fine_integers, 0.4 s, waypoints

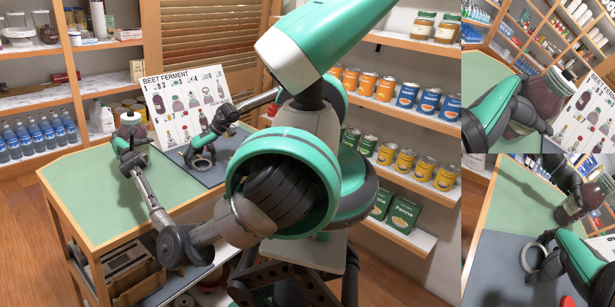R 391 -251 25, -1 0 -100, 82 57 -1, 73, tips 15 0 124, 24 88 125, 6 88 125, -10 40 66, -21 39 60. L 611 -173 123, 9 -98 -19, -100 -8 -1, 96, tips 15 10 123, 21 -117 117, 4 -112 123, -13 -112 119, -28 -108 99. Base. Camera -12 646 652, 27 -82 -51, -94 -34 6
39062,-25111,2500,-14592,-27770,53,7288,1482,48,12450,2379,8831,12517,636,8842,12535,-1008,3977,6611,-2116,3881,5996,61086,-17277,12270,14097,-13068,11808,9600,1480,1037,12350,2062,-11703,11676,397,-11177,12288,-1262,-11238,11898,-2783,-10824,9949,0,0,0

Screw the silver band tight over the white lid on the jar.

39062,-25149,5903,-14591,-27747,76,6942,1486,527,12448,2377,8515,12519,635,8482,12486,-1025,4003,6538,-2086,3869,6002,60981,-17466,12262,14083,-13042,11737,9480,1568,422,12555,1992,-11473,11746,394,-10522,12415,-1231,-10685,12050,-2745,-10674,10046,3,11,0
